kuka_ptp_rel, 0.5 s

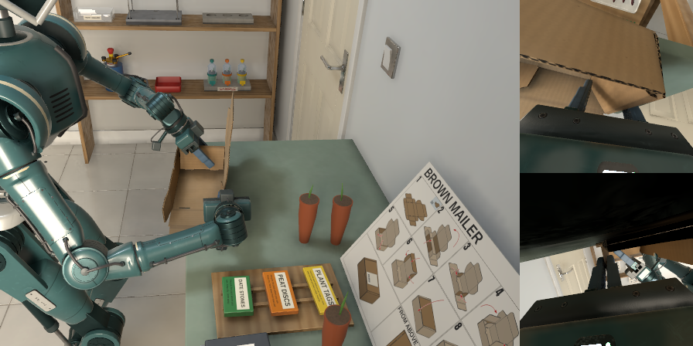R joints 26 22 -19 79 99 -81 102, 488 -85 885, -1 96 -30, -100 -1 0, 5. L joints 41 32 -62 122 18 -93 66, 459 98 888, 62 -3 -79, 2 100 -1, 50. Torso joints 397. Base. Camera 412 -1056 1609, 14 82 -55, 99 -14 5

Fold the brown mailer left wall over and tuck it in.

R: GRIP(0.0)
L: PTP_REL {A1 -0.13, A2 0.71, A3 0.26, A4 -0.24, A5 0.40, A6 1.29, A7 -0.64}
L: GRIP(10.0)
